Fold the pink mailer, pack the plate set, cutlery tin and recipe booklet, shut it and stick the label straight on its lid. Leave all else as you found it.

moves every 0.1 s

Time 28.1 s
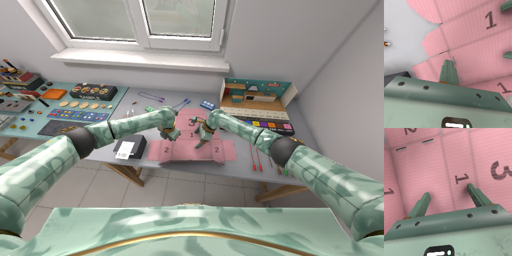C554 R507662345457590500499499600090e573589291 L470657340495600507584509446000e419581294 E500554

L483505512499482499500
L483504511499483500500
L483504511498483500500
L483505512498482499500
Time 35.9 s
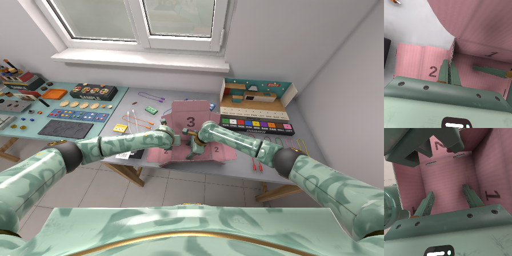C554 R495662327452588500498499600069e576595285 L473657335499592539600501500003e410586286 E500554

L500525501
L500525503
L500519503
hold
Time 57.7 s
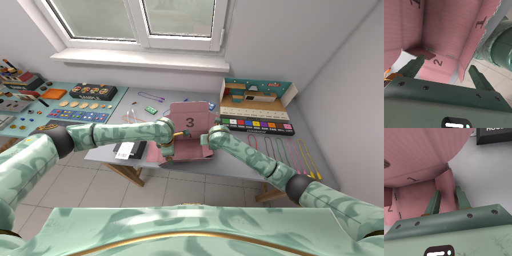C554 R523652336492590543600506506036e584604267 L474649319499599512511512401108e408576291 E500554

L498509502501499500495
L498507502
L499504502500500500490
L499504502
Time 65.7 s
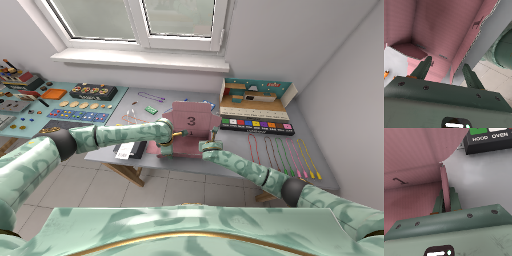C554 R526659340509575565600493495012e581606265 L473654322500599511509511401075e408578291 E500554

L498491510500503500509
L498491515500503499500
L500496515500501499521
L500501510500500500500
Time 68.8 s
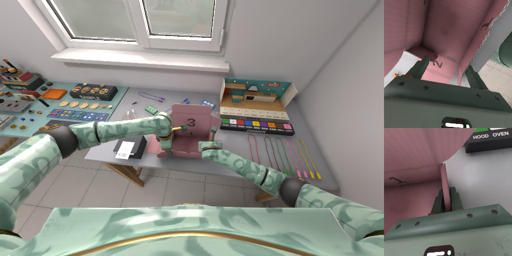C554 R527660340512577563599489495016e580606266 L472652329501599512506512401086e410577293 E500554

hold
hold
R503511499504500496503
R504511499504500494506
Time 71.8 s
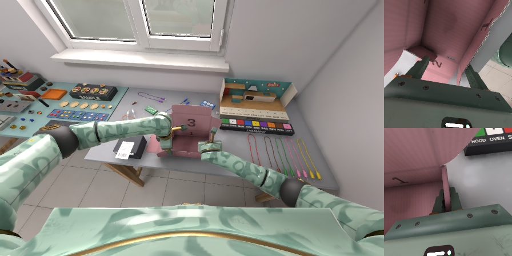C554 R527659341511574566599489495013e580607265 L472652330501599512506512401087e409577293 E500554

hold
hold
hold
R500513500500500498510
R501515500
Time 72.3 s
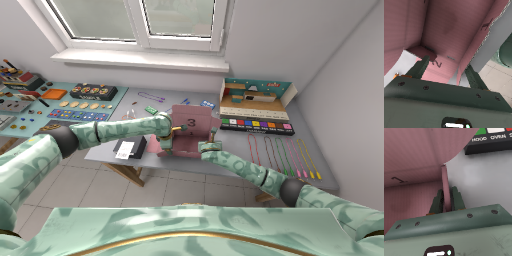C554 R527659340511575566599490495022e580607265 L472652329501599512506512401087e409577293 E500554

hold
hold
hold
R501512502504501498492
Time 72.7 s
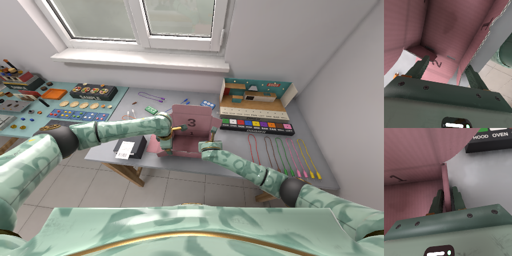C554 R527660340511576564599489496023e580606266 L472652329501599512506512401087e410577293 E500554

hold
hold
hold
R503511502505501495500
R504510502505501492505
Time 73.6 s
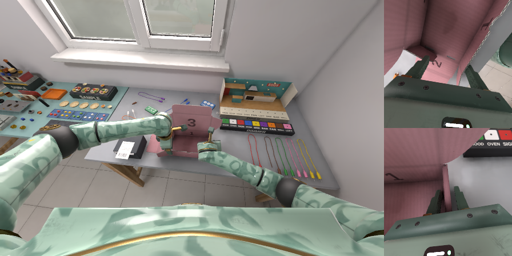C554 R528659340520573566597477497031e577607266 L472652329501599512506512401087e410577293 E500554

R503510502505501494500
hold
hold
L500503501499500500496
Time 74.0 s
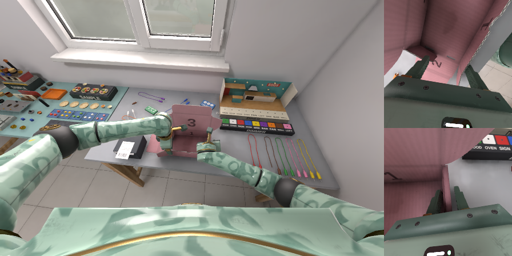C554 R528659340522572566596473497031e576607266 L472652329501599512506512401087e410577293 E500554

L500505501
R503512501
R503513501
hold
hold
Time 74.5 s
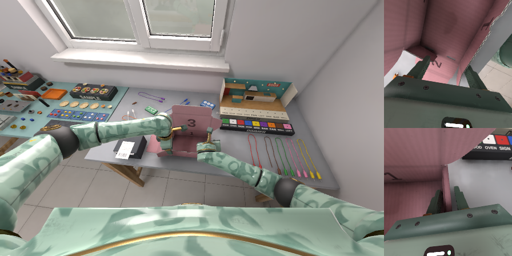C554 R528659341522572566596473497031e576607266 L472653330501599512506512401083e410577293 E500554

R501502502
R500494502e498500500
R500492502e499499501
hold
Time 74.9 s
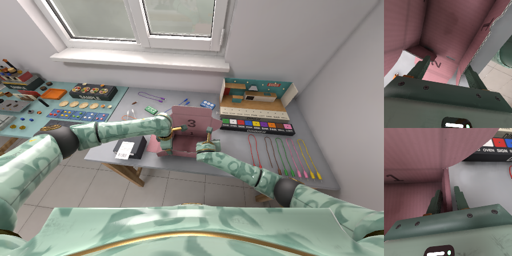C554 R528658340523571567596473496031e576607265 L472653329501599512506512401082e410577292 E500554

hold
R500500500
L500502499499500500504
R500504500
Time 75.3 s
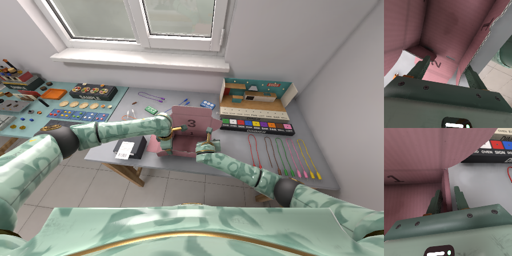C554 R528657340524569568596472495031e576607265 L472653329501599512506512401086e410577292 E500554

R501508500
R502511500
R503515500
R503517500
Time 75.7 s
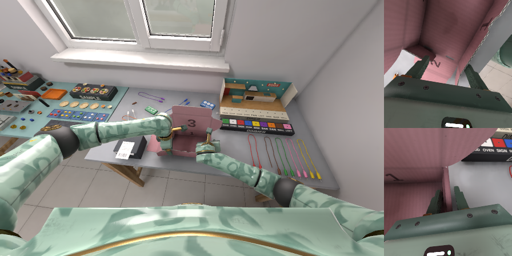C554 R528659341523569568596472495031e576607266 L472653330501599512506512401087e410577293 E500554

R503518500 L501502500
R503518501
R504517501
R500501502500500500500 L500501502500500500500
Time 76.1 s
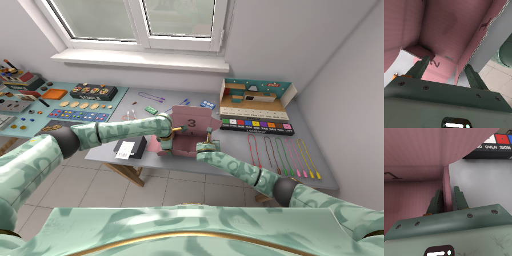C554 R528660341522572566596473496031e575607266 L472653329501599512506512401087e410578293 E500554

hold
hold
hold
hold
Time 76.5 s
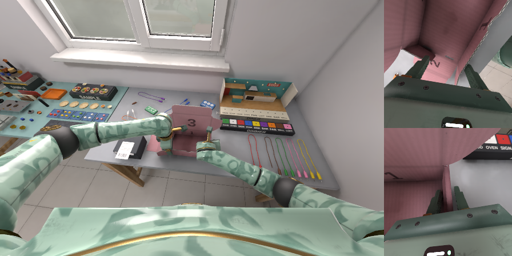C554 R528659341522573565596474497031e575607266 L472653329501599512506512401087e410577292 E500554

hold
R501501500
R501500500
R501499500
L500492499500498500500
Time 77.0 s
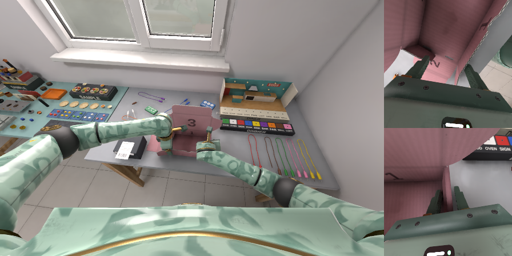C554 R528659341522572566596473496031e575607265 L472653329501599512506512401087e410577292 E500554

L500478498500494499500
L500473499500489497500
L500481502500485497500
R498493498499500502509 L501491503500482496485
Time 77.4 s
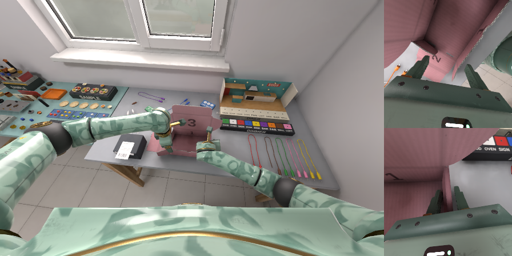C554 R528659341523572566596473496031e575607265 L472645329502599513521512403087e407574293 E500554

R494479495497501504500 L502495503501481496500
R493471493495503508500 L501497502501480496484
R496473493493504511500e503500497 L500498502501480496500
R499477495492505513500 L500500502501481496490
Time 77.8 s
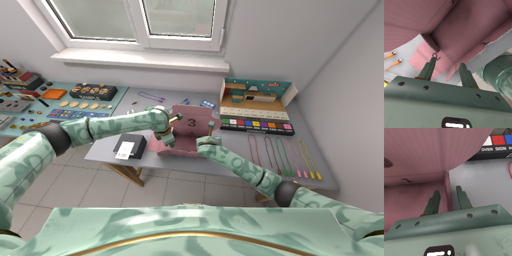C554 R526649338517578560598483494040e576608264 L473643330504599516548512413056e407574292 E500554

R502479496491505514500 L500501501501481496500
R506480496490504514487 L500502501501480496493
R513480498489502514500 L500503501501480496500
R520482501488500513485 L501505501501481496494
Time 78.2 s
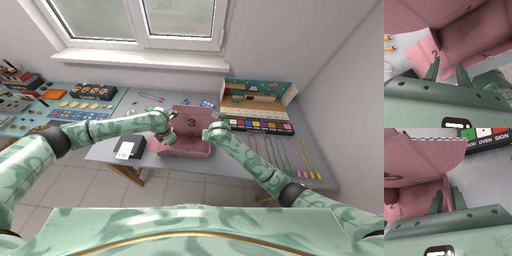C554 R529640337502588547599503490027e579608262 L473644331505598519571509431039e406576291 E500554

R526485504488498513500e524490506 L501508501501481496500
R529488508488497513494 L500511501501481496500
R530491511488497513500 L500515501501481496500
R526495514488497513495 L500518502501481496500
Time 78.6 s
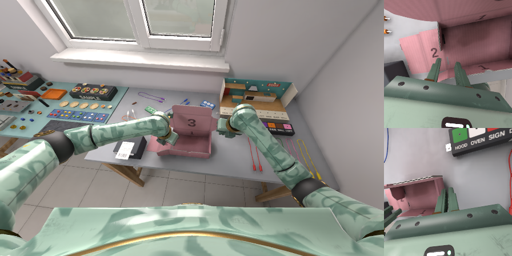C554 R539636339486593533598518491005e589603265 L473648331505598521587507450033e407580289 E500554

R521498518488497514500 L500521503501480496500
R512500523488497514500 L501524504502480496503
R503501526489497513500 L501528504502481496500
R491501523492498510500 L500527503501485496507
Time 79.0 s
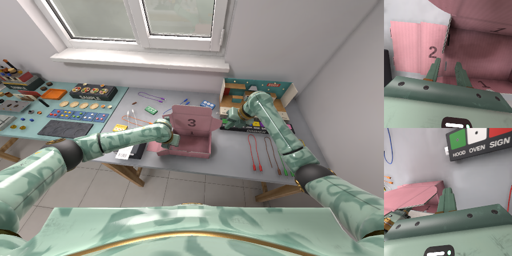C554 R546635349464592514592537491000e590597274 L473659333504597525598501481036e410586285 E500554

R479501515495499506500 L500523501
R475500502498499502500 L500514500
R480500488499499500500 L500509499
R488501482503501500500
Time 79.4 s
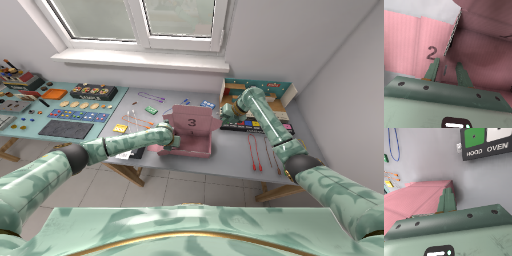C554 R538636351459591508590542491000e584596280 L473664334503596526599500487040e413589285 E500554

R493502482509503499500
R493502483514503497500
R491501484515503495500e502519467
R489501486516504495500
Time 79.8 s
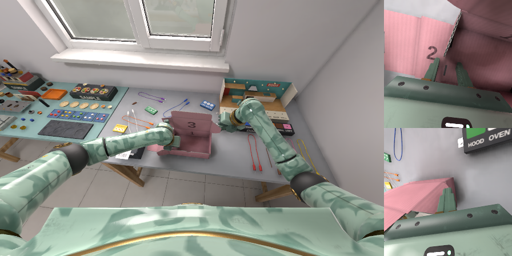C554 R536636345463590523591540493000e587603267 L473664334503596526599500487040e412588285 E500554

R486500488516504494500
R483500489513503493500
R478500491508502493500
R474500496504502492500
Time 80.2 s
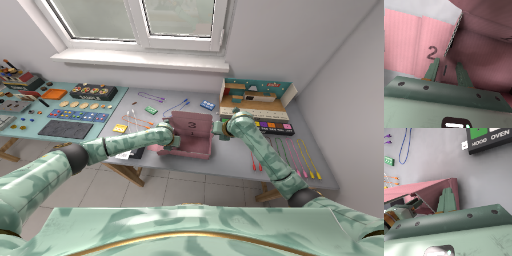C554 R529636339474586544595531496000e583608259 L473664334503596526599500487040e412588285 E500554

R471500502501502492500
R471500510499501493500
R474501518499501495500
R481500525499501497500
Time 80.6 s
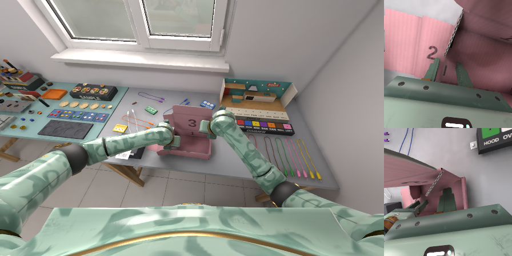C554 R518636342484588545597521493000e571608265 L473664334504596526599500487040e413588285 E500554

R488500529
R493499525
hold
R499502492498500497500
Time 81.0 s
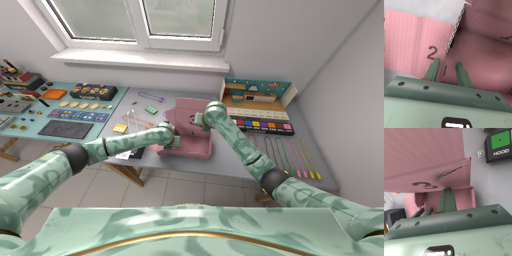C554 R515635351485588544598520493000e566605272 L473664334503596526599500487040e413588285 E500554

R497506467492501492500
R493509454488501488521
R492511454488501487500
R494522466490501490534
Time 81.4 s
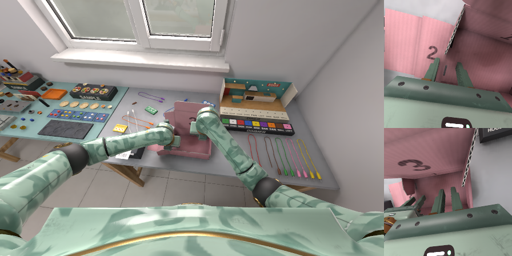C554 R513639335498595532599505490021e558609265 L473664334503596526599500487040e413588285 E500554

R497539481494501494500e500503493
R499548493497501498506e511501500
R501547499e511500502
R501538501e507499503
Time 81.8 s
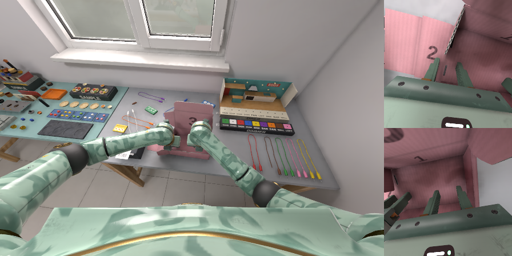C554 R512656330504596526599500488040e559609264 L473664334503596526599500487040e413588285 E500554

R500526502500500500500
R500514502
R500506501
hold
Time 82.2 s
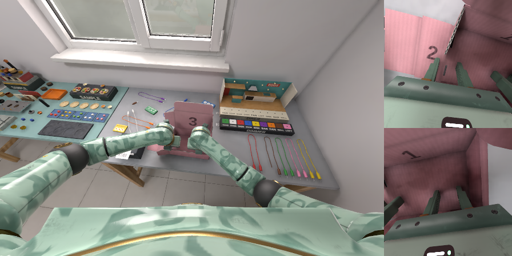C554 R512663331503596527599500488040e560609265 L473664334503596526599500487040e413588285 E500554

L499509499499500499500
hold
R501504501 L500508499
R502504502 L501506500
R505504503 L504505501
R509504505 L508505503
R511505506 L510505504
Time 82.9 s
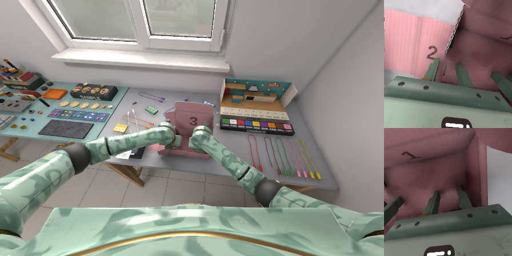C554 R514663332503596527599500488040e562609265 L475664335503597526599501488041e415589286 E500554

R510508505 L510505504
R508509504 L508505503
hold
hold
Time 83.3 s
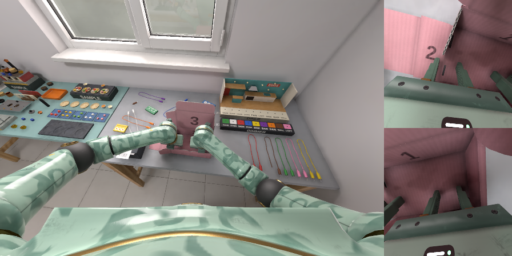C554 R515663333503596527599500488040e563609266 L476664336502597526599501488041e417589287 E500554

R503509501 L501499500500501499493
R500509501 L498494499499501498476
L491491501496502492500
R500509500 L485490505492504487490
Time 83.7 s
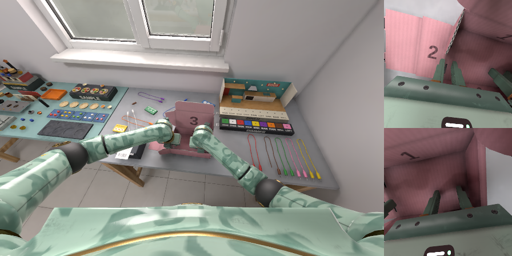C554 R514663332503596526599500489040e561609265 L474662335507597524599496487017e412588286 E500554

L483492508491504484500
L485493510492504483495
L487496513493503482500
L489498516494502482500
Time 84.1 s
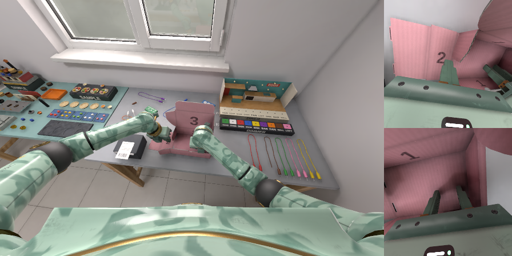C554 R514663332503596527599500489040e562609265 L468659340534593510593468484000e404584284 E500554

L498500520497501483500
L508500520501501487500
L516499510506499497500e506501503
L521498499510497506500
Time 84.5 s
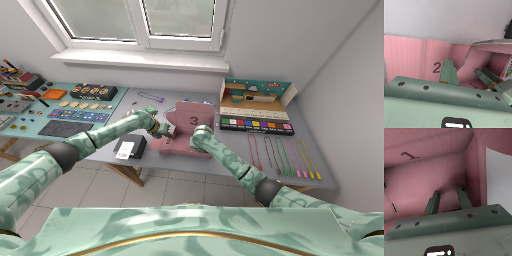C554 R514663332503596527599500489040e562609265 L470659345546588511588456483000e406585284 E500554

L524497495514496510500
L525497498516496509500
L525497504516496508500
L525497510516496508500
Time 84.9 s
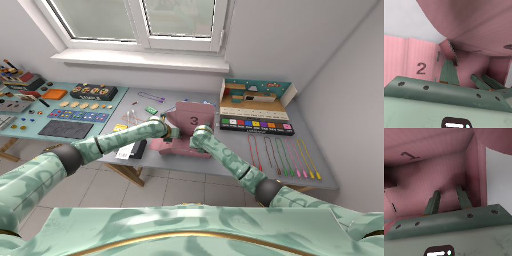C554 R514663332503596527599500488040e562609265 L481657345533588533594472480000e409588284 E500554

L523497517515496507500
L519498522513497505500
L511500516507498503500
L504501507
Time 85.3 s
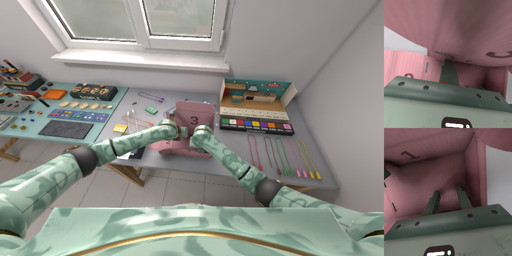C554 R514663332503596527599500488040e562609265 L488656351525584549596483480000e418592284 E500554

hold
L498499500
R500509500 L492492485
L485484468
